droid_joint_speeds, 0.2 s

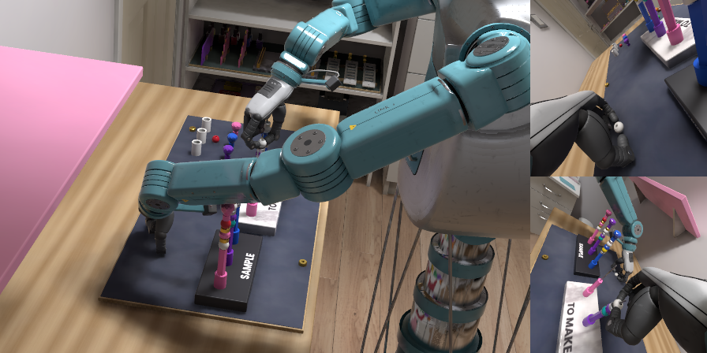R joints 60 36 -76 117 42 -60 30, 423 -36 141, 3 3 -100, 65 76 4, 4, tips 18 32 107, 19 59 108, 7 44 65. L joints 62 19 -74 37 107 -49 -73, 579 144 5, 1 -4 -100, -35 94 -4, 15, tips 17 -25 106, 17 -68 107, 6 -43 74. Torso joints 346. Base. Camera 305 1497 939, 6 -87 -49, -99 -12 10

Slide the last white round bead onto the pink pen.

[0.00, 0.01, 0.00, 0.01, 0.00, 0.00, 0.00, 0.95, 0.002, -0.014, 0.007, 0.000, 0.016, 0.005, 0.000, 0.000, 0.000, 0.01, -0.04, 0.02, -0.08, 0.02, -0.05, -0.07, 0.91, 0.000, 0.000, 0.000, 0.000, 0.000, 0.000, 0.000, 0.000, 0.000, 0.000, 0.000, 0.000, 0.00]
